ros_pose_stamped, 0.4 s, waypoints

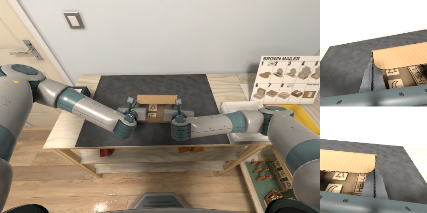R 604 -101 132, 86 -7 -50, -9 -100 -2, 2. L 618 111 135, 87 -5 -50, -6 -100 0, 2. Base. Head -1 52. Camera 131 -1 717, 62 -1 -79, -2 -100 0
right_pose: {position: {x: 0.6036, y: -0.1011, z: 0.1322}, orientation: {x: 0.866, y: -0.043, z: 0.498, w: 0.015}}
right_gripper: {position: 0.0019}
left_pose: {position: {x: 0.6180, y: 0.1109, z: 0.1350}, orientation: {x: 0.865, y: -0.025, z: 0.502, w: 0.017}}
left_gripper: {position: 0.0018}
base: {forward: 0.0000, left: 0.0000, turn_left: 0.000}
head: {pan: -0.020, tilt: 0.902}

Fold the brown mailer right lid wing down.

right_pose: {position: {x: 0.5981, y: -0.1009, z: 0.1245}, orientation: {x: 0.848, y: -0.041, z: 0.528, w: 0.018}}
right_gripper: {position: 0.0001}
left_pose: {position: {x: 0.6116, y: 0.1111, z: 0.1254}, orientation: {x: 0.849, y: -0.023, z: 0.527, w: 0.021}}
left_gripper: {position: 0.0000}
